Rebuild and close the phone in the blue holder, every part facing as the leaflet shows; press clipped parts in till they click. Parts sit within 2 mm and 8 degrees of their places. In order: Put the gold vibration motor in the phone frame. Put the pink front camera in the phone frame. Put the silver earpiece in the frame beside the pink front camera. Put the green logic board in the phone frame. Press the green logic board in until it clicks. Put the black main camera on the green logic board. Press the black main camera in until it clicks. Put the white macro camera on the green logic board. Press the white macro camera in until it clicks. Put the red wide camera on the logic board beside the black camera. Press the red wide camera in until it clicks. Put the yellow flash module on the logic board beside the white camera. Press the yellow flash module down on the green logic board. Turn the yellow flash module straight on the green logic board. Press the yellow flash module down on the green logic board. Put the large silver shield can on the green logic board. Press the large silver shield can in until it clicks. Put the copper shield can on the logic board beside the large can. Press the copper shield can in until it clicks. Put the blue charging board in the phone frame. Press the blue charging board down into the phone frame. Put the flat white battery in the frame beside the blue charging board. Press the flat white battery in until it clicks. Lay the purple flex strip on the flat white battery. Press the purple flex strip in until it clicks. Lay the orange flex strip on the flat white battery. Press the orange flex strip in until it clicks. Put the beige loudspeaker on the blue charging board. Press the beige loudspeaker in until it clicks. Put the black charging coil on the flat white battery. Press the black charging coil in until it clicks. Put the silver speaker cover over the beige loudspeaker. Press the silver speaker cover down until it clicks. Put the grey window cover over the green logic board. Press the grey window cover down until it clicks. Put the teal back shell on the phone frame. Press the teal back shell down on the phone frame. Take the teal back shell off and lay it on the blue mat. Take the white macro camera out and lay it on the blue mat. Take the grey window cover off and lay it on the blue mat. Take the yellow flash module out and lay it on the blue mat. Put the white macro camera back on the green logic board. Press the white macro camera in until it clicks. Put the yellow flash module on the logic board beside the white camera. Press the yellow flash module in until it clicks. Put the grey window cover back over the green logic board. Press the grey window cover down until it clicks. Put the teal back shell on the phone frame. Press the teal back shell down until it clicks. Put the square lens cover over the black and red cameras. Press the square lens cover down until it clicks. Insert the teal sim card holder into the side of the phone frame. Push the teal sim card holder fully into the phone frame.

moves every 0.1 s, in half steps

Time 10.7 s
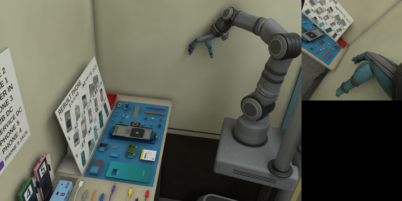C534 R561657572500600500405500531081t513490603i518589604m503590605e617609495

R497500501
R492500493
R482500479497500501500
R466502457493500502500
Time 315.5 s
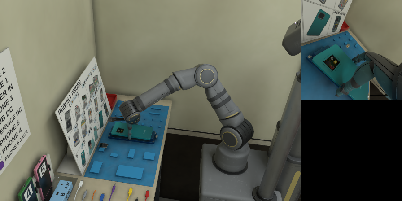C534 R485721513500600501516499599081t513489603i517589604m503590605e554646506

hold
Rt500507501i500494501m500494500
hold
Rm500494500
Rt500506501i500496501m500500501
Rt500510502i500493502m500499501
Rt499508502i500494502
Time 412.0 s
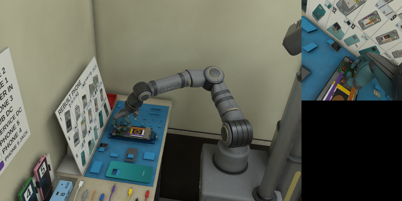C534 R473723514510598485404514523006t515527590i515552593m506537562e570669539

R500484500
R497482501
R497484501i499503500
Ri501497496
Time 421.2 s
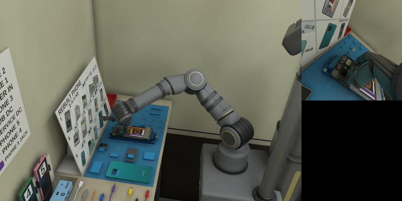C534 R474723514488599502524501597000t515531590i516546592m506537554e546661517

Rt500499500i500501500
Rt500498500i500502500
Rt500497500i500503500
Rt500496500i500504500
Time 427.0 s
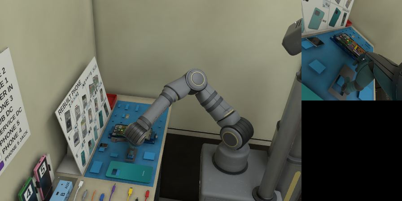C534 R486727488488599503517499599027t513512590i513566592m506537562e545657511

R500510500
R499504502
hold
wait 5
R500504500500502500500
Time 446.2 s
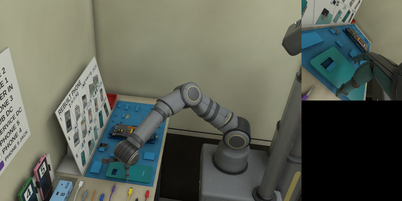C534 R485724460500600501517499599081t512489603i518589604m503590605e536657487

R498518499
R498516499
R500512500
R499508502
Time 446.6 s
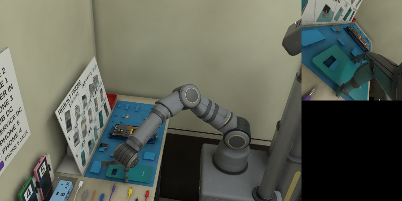C534 R485727460500600501517499598081t512489603i518589604m503590605e535659487

R501504503
hold
R501502503500500500500t500507502i500493501m500495500
hold
Rm500495500
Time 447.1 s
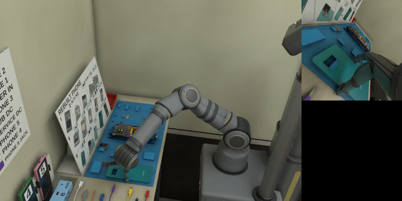C534 R485728460500600501517499598081t512491604i518586605m504589605e535659487

R500500500500500500500t500503501i500499501m500494501
Rt500507502i500495502m500499501
Rt500512503i499491502m500498501
R500500500
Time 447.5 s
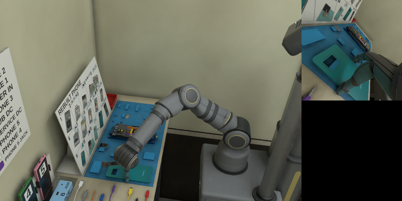C534 R485728460500600502517498598081t512493604i518585605m503587606e535659487

R500496500t501511502
R501486504i500492501
R500470513
R501454536
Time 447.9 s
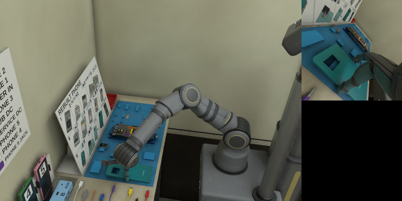C534 R485726460500600501517499598080t513494604i518585605m504586606e536658487

R500448565499500502500
R501450593
R501460612501500504500
R501472620
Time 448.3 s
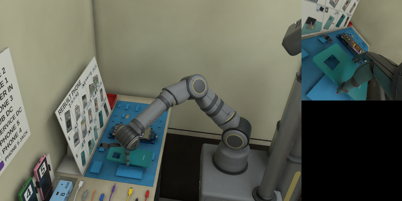C534 R485717475499600501517499599080t513494604i518585605m504586606e543651495

R501482625501498504500
R501490625
R502496623501498504500e545480542
R502504614501500504500
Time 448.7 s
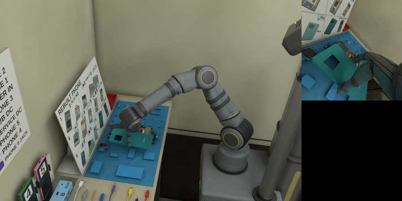C534 R485715497496600501516499599080t513494604i518585605m504586606e553646502

R502512602
R502516578501500503500
R500516551
R500514527
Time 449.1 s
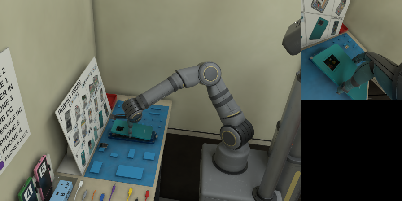C534 R485717512495600501516499599080t513494604i518585605m504586606e556645507

R500510513
R500506506t499509502i500491502
R501502504
hold
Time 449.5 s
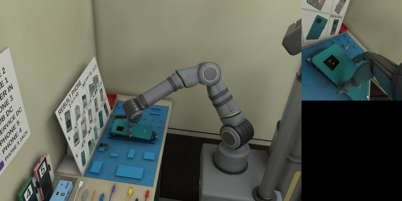C534 R485719513494600502516499599080t512493604i518584605m504586606e556645508

hold
hold
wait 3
R499502502499498497500
R497504501497498495500
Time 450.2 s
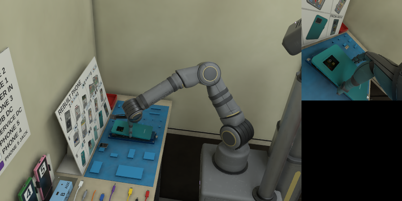C534 R485719514495600501516500599080t512493604i518584605m504586606e556645508

R497506501497498491500
R497506501497500491500
R499504502496500492500
hold
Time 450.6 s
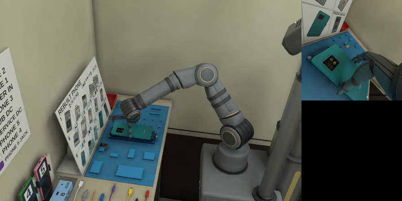C534 R485720514500600499516501599080t512493604i518584605m503586606e554647509

hold
hold
R500502500501500498500
R500502500499500496500
R500504500
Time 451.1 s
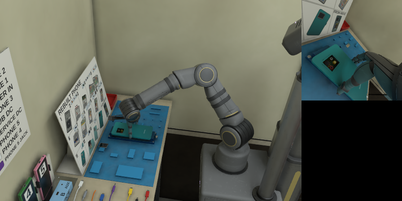C534 R485720514502600499516501599080t512493604i518584605m503586606e554647509

R499504502
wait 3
Rt500505501i500496501
Rt500501500i500500501
Rt500499500i500501500m500501500
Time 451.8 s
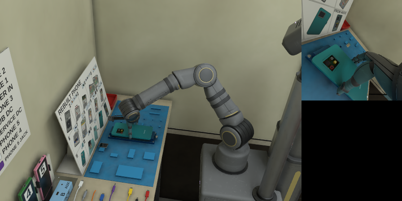C534 R485721514502600498516501599081t512492604i518585605m503586606e553648509

Rt500499500i500501500m500502500
Rt500498500i500501500
Rt500499499i500503499
Rt500499500m500501500
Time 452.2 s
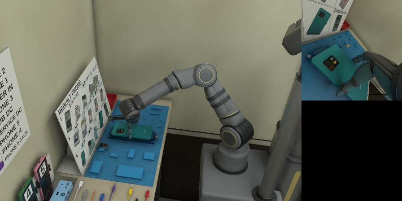C534 R485721514502600499516501599081t512490603i518587605m503587606e553648509

Ri500503499
Rm500501499
Rm500501499
hold
Rm500501500
Rm500501500
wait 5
R500498500
R500494500
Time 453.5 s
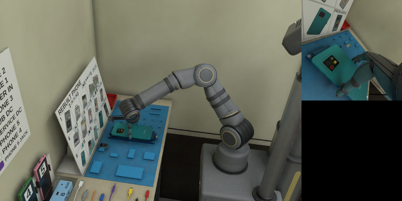C534 R485721514502600499516501599081t512489603i518590604m503589605e553648509

R500490500
R499486502
R499484502
R499484502
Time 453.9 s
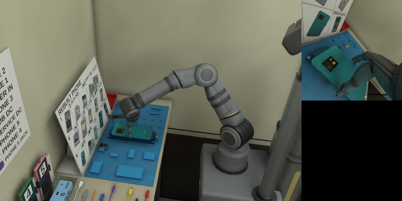C534 R485719514502600498516501599081t512489603i518590604m503589605e554647509

R500488500
hold
hold
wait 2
Ri499500500m500495500
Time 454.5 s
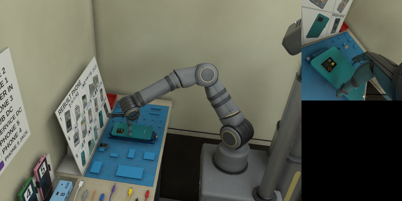C534 R485717514502600499516501599081t512489603i518590604m503589605e554647508

Ri497500500m500472496
Ri496499500m501453478
Ri496499500m501455463
Rm500474465
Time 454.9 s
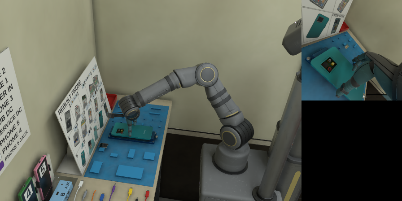C534 R485717514502600499516501599066t512489603i515589604m505545586e554647508

hold
hold
Rm501499495
Rt501503501i500498501m501500496
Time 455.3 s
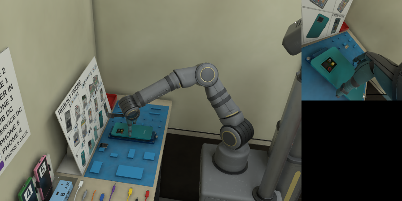C534 R485717514502600499516501599062t512489603i513589604m505537565e554647508

Rt500508501i499493501
R500498500497500501500t500511498i499489496m500500499
Rt500512493i500488492
R501500498497500503500t500512488i500491489
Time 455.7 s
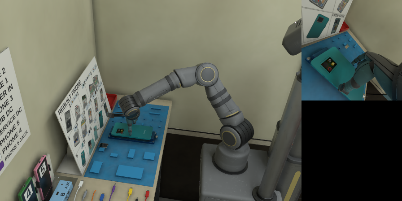C534 R485717513502600498516502599044t513500602i512576603m505537562e555647509

R501500498t500511488i500491488
R501500498497500503500t501512492i501490493
R499500497496500505500t501511496i501490496
R499500496496500507500t501510499i501491499
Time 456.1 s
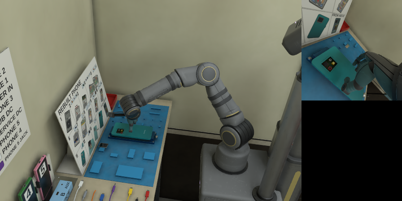C534 R485717513500600496516504599024t513514591i513564591m505537562e556646509

R501500496496500507500t501510500i501489500
R501500496496500507500i501495500
R501500496496498507500i501495500
R499500496496500507500i500499500
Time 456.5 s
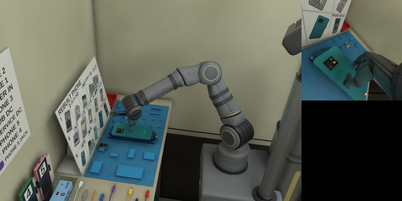C534 R485717512496600494515507599011t514523591i514556592m505536562e558645509

R499500496496500507500t499495499i500496499m500500499
R499502496496500507500t500497500i500498500m500500501
R499502496496500505500t500502500m500500501
R501500498496500505500t500502500i500499500m500501500
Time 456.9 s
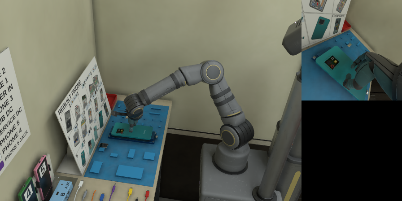C534 R485718511491599491515510598011t514522591i515553591m505536563e559644509

R499500497496500505500t500501500m500501500
R501502498496500505500
R501502498496500505500t500503499i500497499m500500499
R501502498t500502500i500500501m500499500
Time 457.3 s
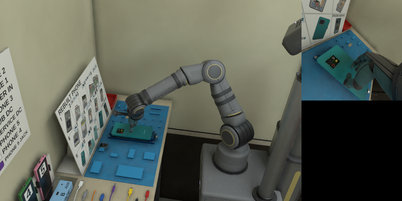C534 R485718510488599489514513598009t514523591i515552591m505537562e561643509

R501502498497500503500i500499500
R499504497t501501500i500501500m500500501
R499504497497500503500t500501500i500501500
hold
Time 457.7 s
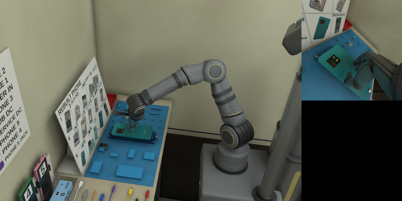C534 R484719510487598487514515598007t515526590i515552591m505537562e561643509

R500502500
R500502500
hold
hold
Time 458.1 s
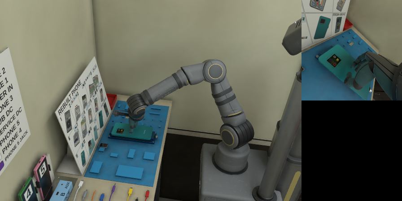C534 R484719509486598487514515598007t514526590i515553592m505537563e561643509

hold
R502508501502496501500
R502516501502494501500
R502518501
R501518503
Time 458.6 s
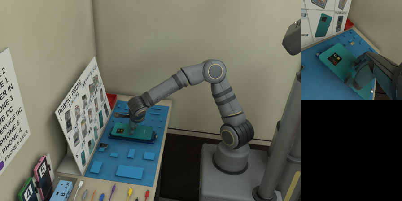C534 R485721509486598487512515598007t514526590i515553592m505537563e561643509

R499518502
R500522500
R499528497
R499532496
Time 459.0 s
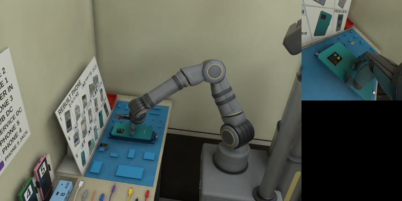C534 R485723510485598488512514598006t514526590i515551589m505537563e560643509

Rt500499500i499503503
R499530496t501503499i500500502m500500499
Rt501508497i500496500m500500497
R499526496t501513495i501492498
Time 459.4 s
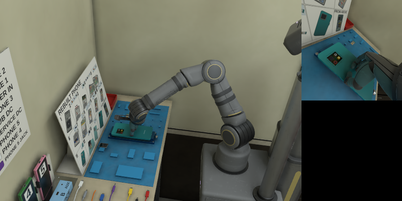C534 R485723510485598490511512599003t515528589i516550588m505537562e560644509

R498516493t501512495i501492498m500500497
R499504491t500494503i499505505m500500502
R499494491i498507507m500500502
R497486495t499490504i498508506
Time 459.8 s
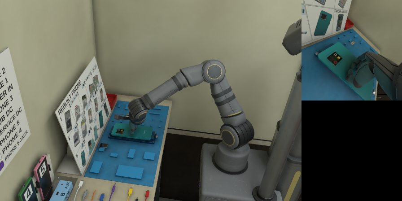C534 R485723510486598489511513598000t515531589i515551590m505537561e561643509

R498480499i498506504m500500501
R499476502
R500482500i500499499e507498504
Ri501497498
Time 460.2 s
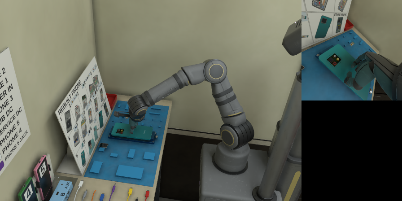C534 R485719510486598487511514598008t515526590i514556594m505537562e562642508

hold
hold
hold
R485492495t499494501i499506500
R466486487497502501500t499488500i498511499
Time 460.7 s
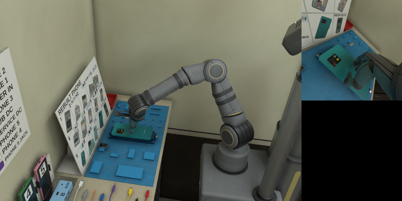C534 R484719509486598487511515598008t514525591i515554592m505537562e562643509

R437486475496502501500i498511499
R413492465493504502500i499507500
R397504456491504501500
R393516454491504501500
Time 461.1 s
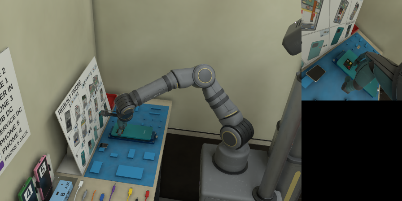C534 R470717503485598484514518597024t513514590i513565592m505537562e550651509

R404530458493502502500
R423540466495502503500
R452538480
R474530489
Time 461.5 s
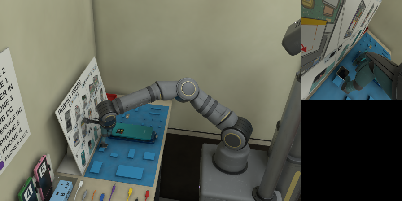C534 R456723497485597480515522596024t514514590i513565592m505537562e536663503

R490518497
R496512499
hold
hold
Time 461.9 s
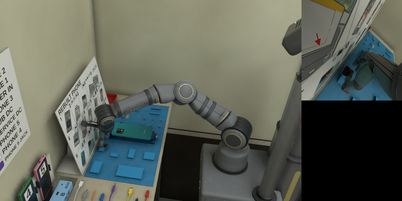C534 R454726496484597480515522596024t514514590i513565592m505537562e535664503

R499500502
hold
R500500500
R500500500
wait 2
R499508502501502498500
R501514503
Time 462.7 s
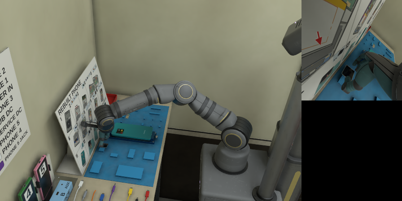C534 R454727496484597480515522596024t514514590i513565592m505537562e535665503

R501518503
R502516501
R500512500
R500508500
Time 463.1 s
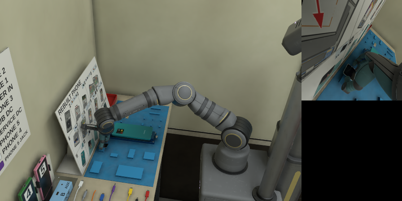C534 R454729496485597481516522596024t514514590i513565592m505537562e534666503

R499504502
hold
hold
Rt500504500i500495500
hold
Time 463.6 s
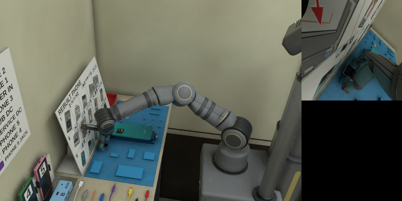C534 R454730497485597481516522596022t514515590i514563591m505537562e534666503

Rt500504500
Ri500497500
Rt500499500i500499500
Rt500501500i501496499m500500499
R500498500t500502499m500500497
R500494500t500504499i501495499
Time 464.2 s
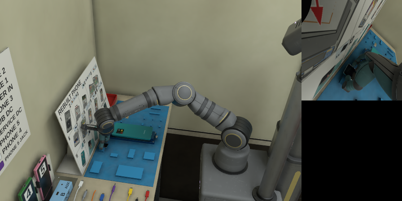C534 R454730497485597481516522596019t514517591i514560592m505537561e534666503

R502484501m500500497
R503470503501500498500t500505499i500494498m500500497
R513454513505500497500
R527442526511502497500i501494498m500500497
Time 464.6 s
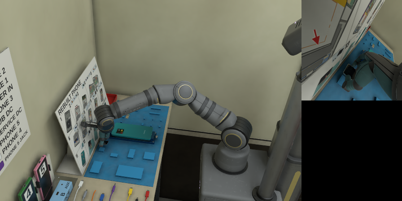C534 R455725497485597481516521596019t514517591i514560592m505537557e535664503

R545442542520502498500
R562456554527502496500
R565478559529502495500m500500498
R560500553527502494500
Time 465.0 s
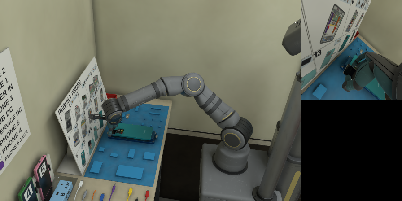C534 R465717506487599496517507598019t514517591i514560592m505537555e543655505

R543512542520502496500
R525518525511500497500m500501499
R511516512505500497500
R505512504503500499500
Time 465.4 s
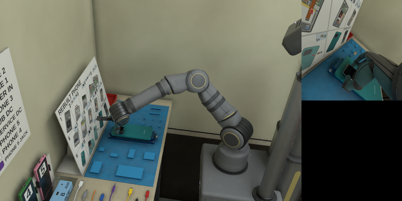C534 R470720512488599505518497598019t514517591i514560592m505537553e546652506

hold
R501502503
hold
hold
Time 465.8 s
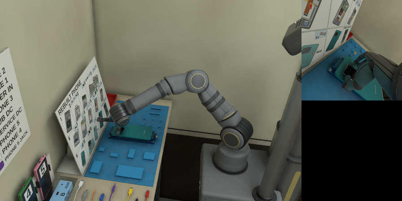C534 R471721512488599506518496598019t514517591i514560592m505538553e546653506

hold
R500500500
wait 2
R502502501501500503500
R502502501502498507500
R504504501503498511500
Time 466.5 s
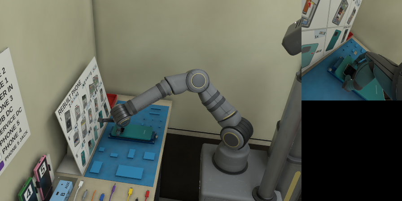C534 R471721512486599507517496598019t514517591i514560592m505538553e546652506

R502504501503498511500
R502504501
R500504500
hold
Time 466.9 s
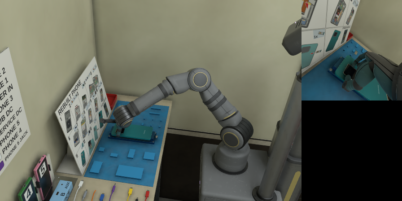C534 R471722512482598507517496598019t514517591i514560592m505538553e548651506

hold
Rt500502499i500497499
Rt500500501i500499500
R499502502t500499500i500501500
